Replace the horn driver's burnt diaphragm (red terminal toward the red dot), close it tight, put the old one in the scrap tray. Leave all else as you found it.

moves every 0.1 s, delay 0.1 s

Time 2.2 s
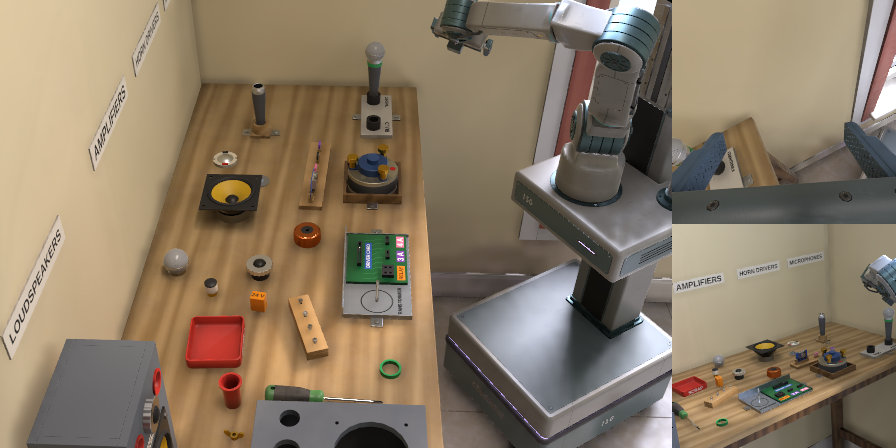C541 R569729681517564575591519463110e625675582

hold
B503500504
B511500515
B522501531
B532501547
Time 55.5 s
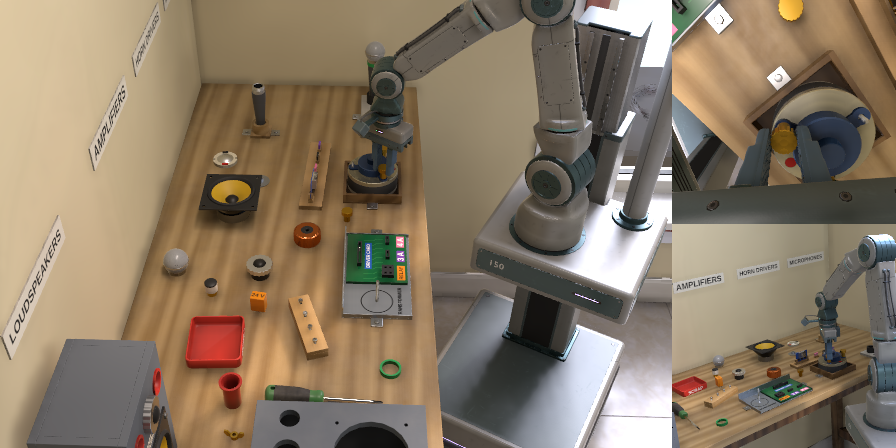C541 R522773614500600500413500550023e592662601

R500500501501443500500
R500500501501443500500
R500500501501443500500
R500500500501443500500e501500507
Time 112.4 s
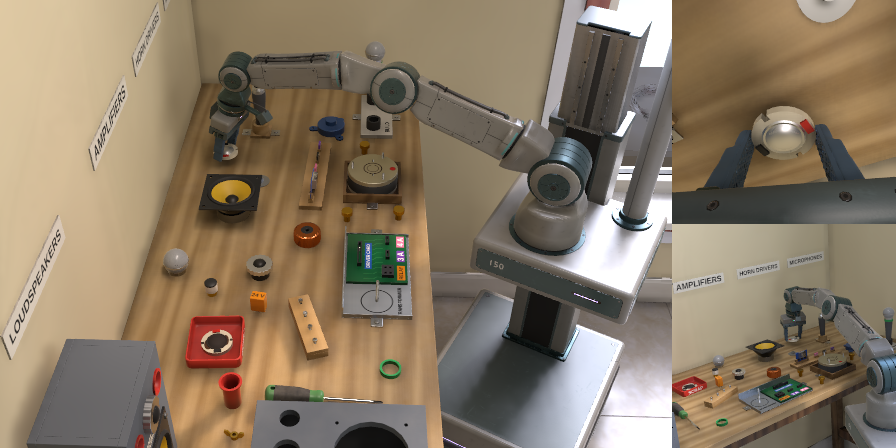C541 R430782648479597508465500406057e528723623

R534463491500476497500
R544479488500476497500
R551492486500478498500e547448515
R555498484499478498500
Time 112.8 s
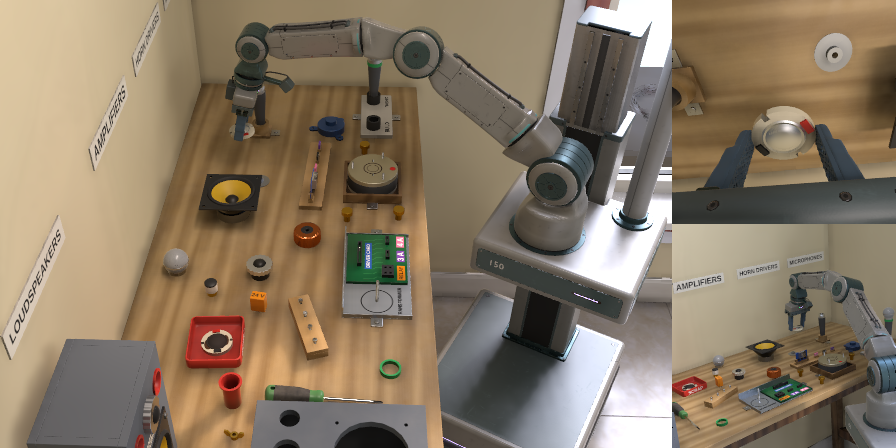C541 R443768645481598502497501400057e540703627

R556500484499478498500
R556500483499478499500
R556500483499478499500
R556500484498478499500e544475502
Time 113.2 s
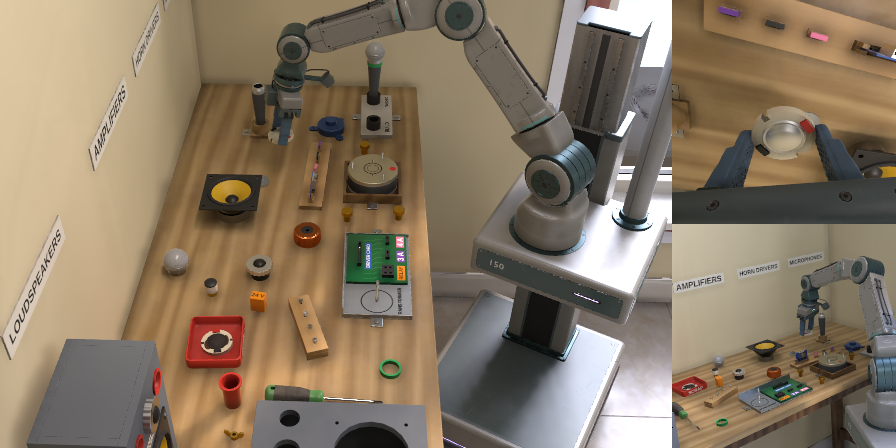C541 R466767638482598495529501404057e561685630

R555501485498478500500e543478501
R555501485498478500500e543479497
R555500484498479501500e542480493
R555500484498479501500e541481489
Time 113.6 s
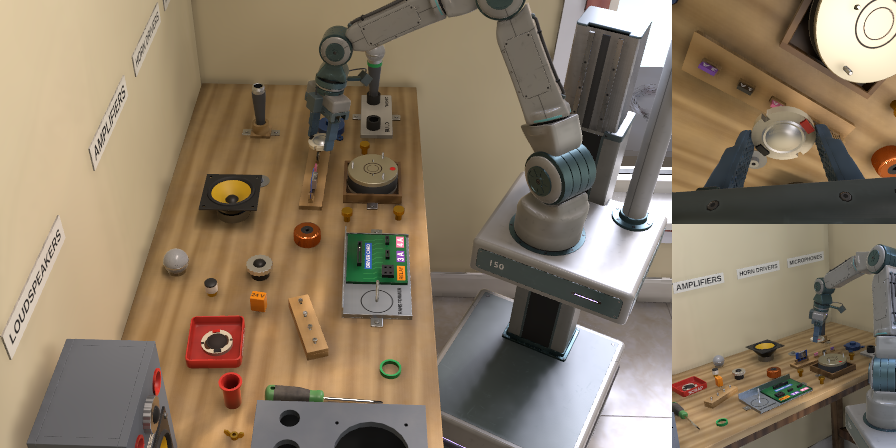C541 R490767632485598488558500419057e579674630

R553502485498479501500e538484487
R547505486498479501500e532488488
R535510489498483501500e522493493
R518513494499491501500e508499503
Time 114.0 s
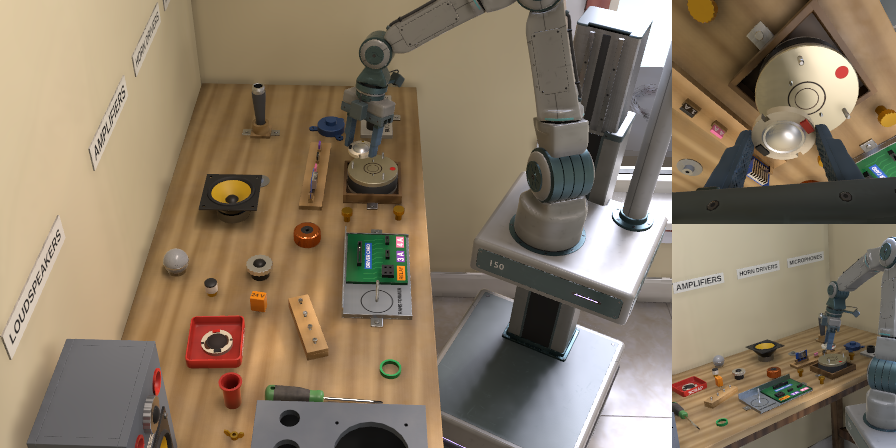C541 R512768625487597482580500440057e595667624

R505512498499497500500e500503508
R500507500
hold
hold
